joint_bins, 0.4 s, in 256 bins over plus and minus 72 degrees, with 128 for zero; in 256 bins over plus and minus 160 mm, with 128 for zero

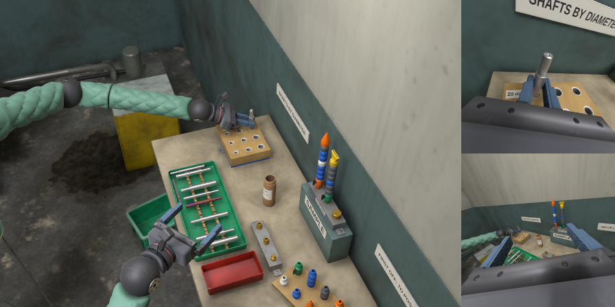R joints 40 30 -26 122 -119 48 -1, 768 -45 422, 57 82 -7, 82 -57 2, 110. L joints 30 62 -36 81 -148 15 37, 929 691 80, 95 3 -33, 3 -100 1, 19. Torso joints 676. Base. Camera 861 -854 1459, -1 71 -71, 100 -1 -2

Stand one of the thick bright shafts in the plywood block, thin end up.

128 128 128 128 128 128 128 255 128 128 128 128 128 128 128 75 128 128 128 128
